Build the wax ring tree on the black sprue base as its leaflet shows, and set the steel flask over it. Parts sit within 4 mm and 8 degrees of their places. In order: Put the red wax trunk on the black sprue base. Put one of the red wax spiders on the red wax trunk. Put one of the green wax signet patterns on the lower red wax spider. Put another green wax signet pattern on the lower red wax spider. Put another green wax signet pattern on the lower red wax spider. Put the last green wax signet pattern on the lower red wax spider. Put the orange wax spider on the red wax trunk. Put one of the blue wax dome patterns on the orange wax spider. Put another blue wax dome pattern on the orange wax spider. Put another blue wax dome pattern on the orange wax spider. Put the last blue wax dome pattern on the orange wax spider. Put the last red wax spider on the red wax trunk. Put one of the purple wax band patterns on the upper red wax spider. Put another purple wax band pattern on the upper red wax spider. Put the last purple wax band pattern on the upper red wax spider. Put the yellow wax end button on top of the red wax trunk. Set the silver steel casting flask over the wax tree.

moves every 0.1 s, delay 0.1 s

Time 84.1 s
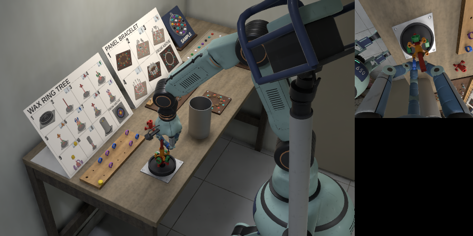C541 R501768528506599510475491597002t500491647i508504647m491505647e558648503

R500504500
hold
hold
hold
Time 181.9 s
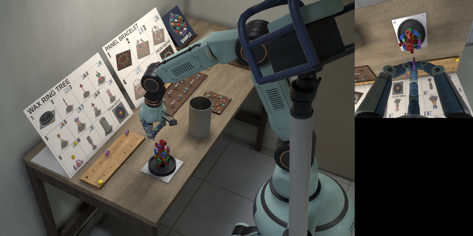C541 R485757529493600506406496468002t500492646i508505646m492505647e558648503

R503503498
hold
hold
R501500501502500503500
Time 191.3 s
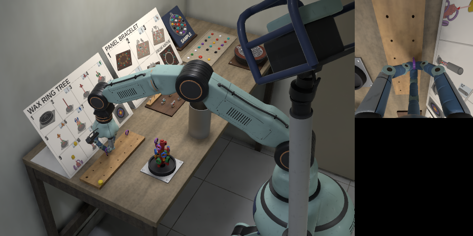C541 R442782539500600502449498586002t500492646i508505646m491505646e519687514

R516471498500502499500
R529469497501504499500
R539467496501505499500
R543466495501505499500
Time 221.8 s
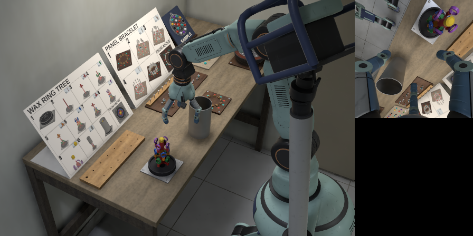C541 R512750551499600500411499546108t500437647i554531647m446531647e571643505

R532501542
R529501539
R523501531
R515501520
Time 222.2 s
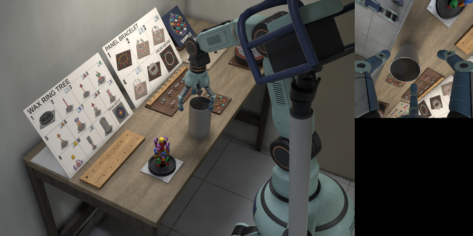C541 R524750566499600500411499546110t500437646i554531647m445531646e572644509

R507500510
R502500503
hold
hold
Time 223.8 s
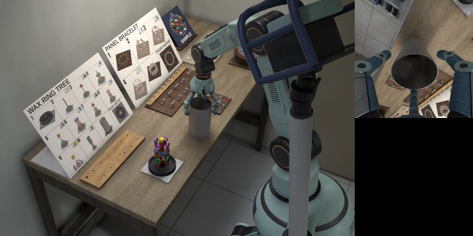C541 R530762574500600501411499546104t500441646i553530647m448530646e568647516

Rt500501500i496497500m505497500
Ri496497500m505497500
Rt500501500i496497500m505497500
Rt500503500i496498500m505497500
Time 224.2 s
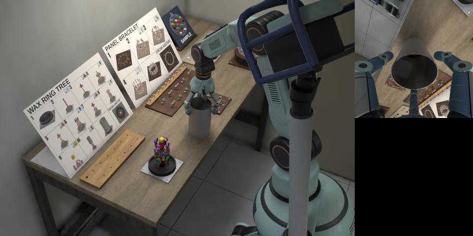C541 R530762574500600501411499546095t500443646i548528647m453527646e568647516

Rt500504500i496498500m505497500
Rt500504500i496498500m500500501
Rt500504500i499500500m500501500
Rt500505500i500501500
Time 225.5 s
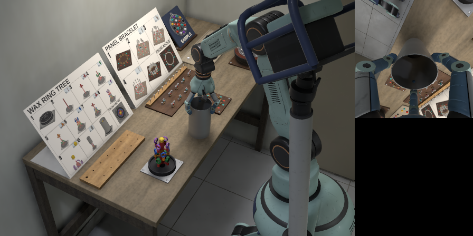C541 R530762574500600501411499546083t500452646i543525646m456525647e568647516

R499467498
R497459494500501500500
R490458486500502500500
R484461477500504500500
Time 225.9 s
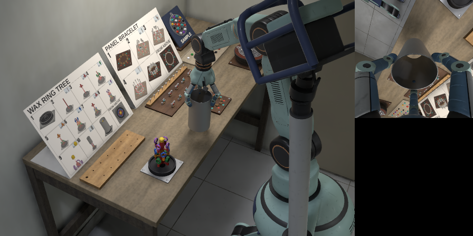C541 R529750573500600501411499546083t500452646i543525646m456525647e572644511

R479463471500505500500
R478466470500505500500
R477466469499505500500
R477468468499505501500
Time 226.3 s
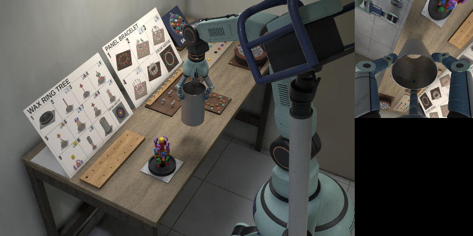C541 R521735562500600502415499552083t500452646i543525646m456525647e577641502

R475472466499506501500
R474477463499506500500
R472485461499505500500
R470492460499505501500
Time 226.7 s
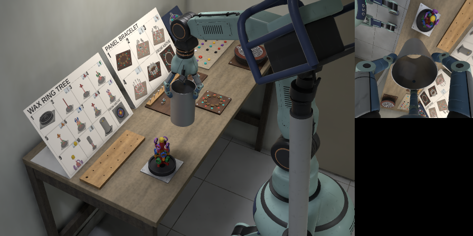C541 R511723548500600501419499559082t500452646i543525646m456525647e579640498

R470496460499505501500
R472498462499505500500
R477499469499504500500
R483499477499503501500i468484492
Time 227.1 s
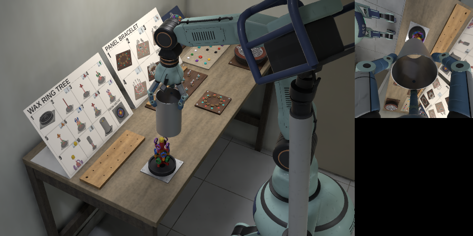C541 R498721531500600501424499565082t500452646i543525646m456525647e577641498

R491499489
hold
R500499500500500500500
hold
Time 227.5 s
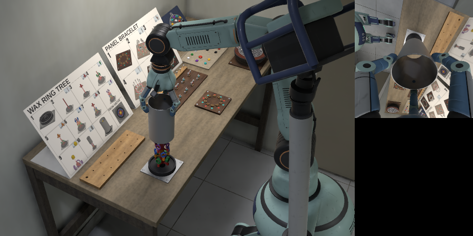C541 R494721525500600501426499567082t500452646i543525647m456525647e575641498

hold
R500503499
R500509499
R500516499
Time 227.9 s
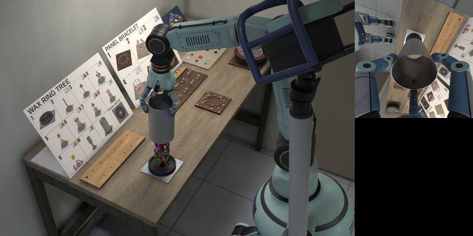C541 R494722525500600501426499567082t500452646i543525647m456525647e574642498

R500521500501500500500
R500527500
R500530500i469485491m532484491
R500531501
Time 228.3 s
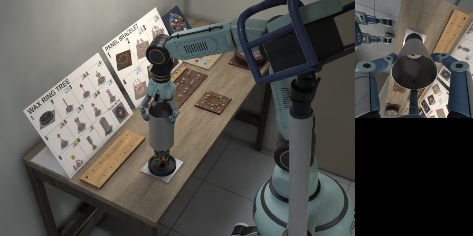C541 R494730524500600502426499567082t500452646i543525647m456525647e572642499

R500531501
R500531500
R500530500
R501527500
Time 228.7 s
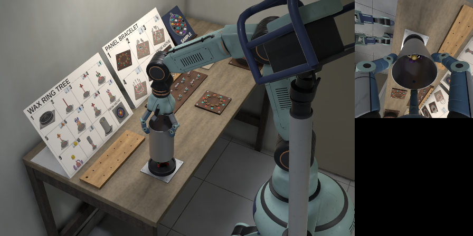C541 R493744525500600501426499567082t500453646i543525647m456526647e567644500

R501520500
R501510500
hold
R500498500
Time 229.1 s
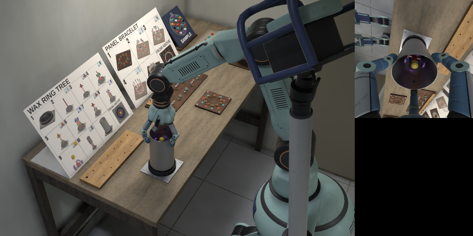C541 R494756525500600501426499567082t500453646i543525647m456526647e563646502

hold
Ri468486492
R500500500499498500500
R500503500499497499500
R500503500500496499500
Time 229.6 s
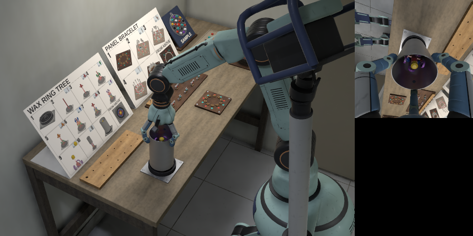C541 R494756525500600501426499567082t500453646i543525647m456526647e563646502

R500501500500495500500
R501500500500494500500
R501501501500494500500
R500500500500494500500
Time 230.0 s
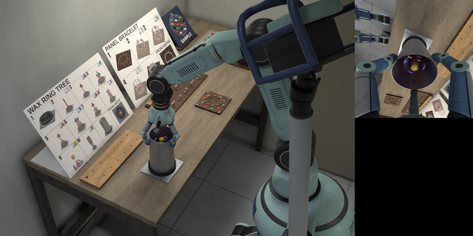C541 R494757525501600501421500561082t500453646i543525647m456526647e562646502

R500500500500494500500
R500501500500494500500
R501502500500494500500
R501503500501493500500
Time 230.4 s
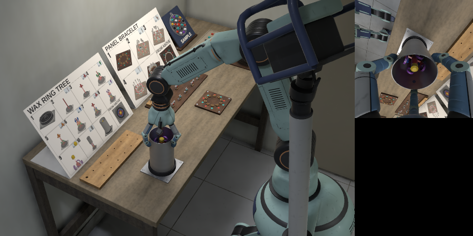C541 R494758525501600500416501554082t500453646i543525647m456526647e561647503

R500503500501494500500
R500502500500496500500
hold
hold
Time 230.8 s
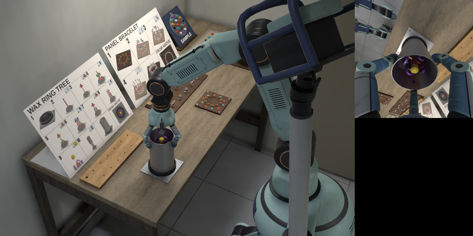C541 R494759525501600501411501547082t500454646i542526647m455526646e560647503

R500503500t500517497i476488495m525487495
Rt500506499i492496499m509496499
R500502500t500499500i501501500m499500500
Rt500497500i503501500m498501500
Rt500495500i504502500m496502500
Rt500486500i511505500m490506500
Rt500488500i508503500m492505500
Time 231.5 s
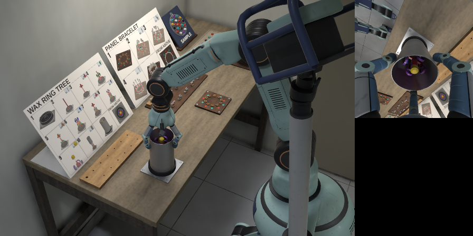C541 R494760525501600501411501546089t500450646i545528647m452527646e560647503

Rt500493500m498502500
Rt500499500
hold
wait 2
R500499500
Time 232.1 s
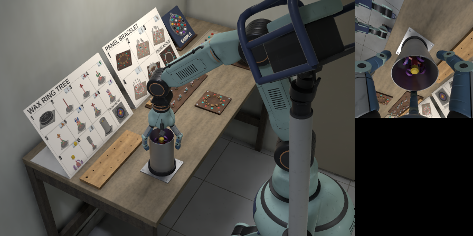C541 R494760525501600501411501546106t500439646i553531647m447531647e560647503

hold
hold
R500499500
R500498500
R500492500
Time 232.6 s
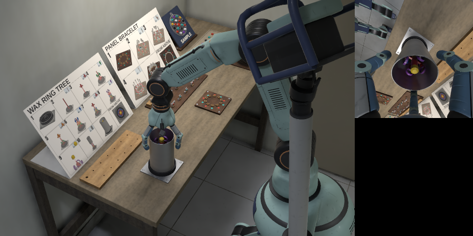C541 R494759525501600501411501546106t500439646i553531647m447531647e560647503

R500483500
R501473500
R501466500
R500462500
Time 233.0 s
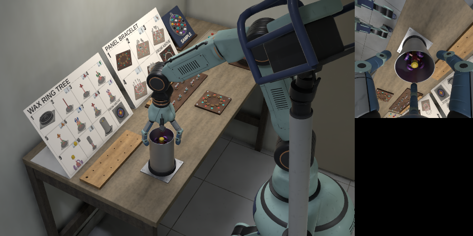C541 R494753525501600501411500546106t500439646i553531647m447531647e564645502

R500463500
R500471499
R500480499
R500490500
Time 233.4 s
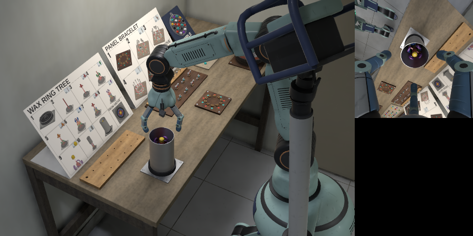C541 R494738525501600501411500546106t500439646i553531647m447531647e570643500

hold
hold
hold
hold
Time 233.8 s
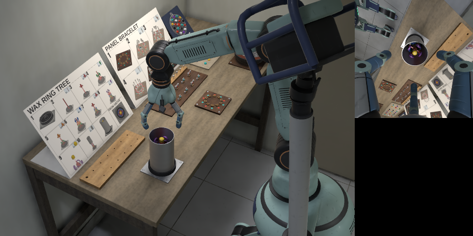C541 R494735525501600501411501546106t500439646i553531647m447531647e571643499

hold
hold
hold
hold
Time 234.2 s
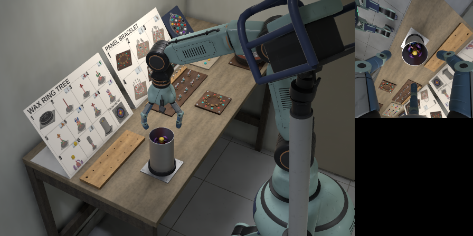C541 R494735525501600501411501546106t500439646i553531647m447531647e571643499

hold
hold
hold
hold
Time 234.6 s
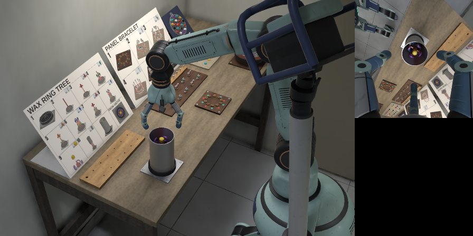C541 R494735525501600501411501546106t500439646i553531647m447531647e571643499

done
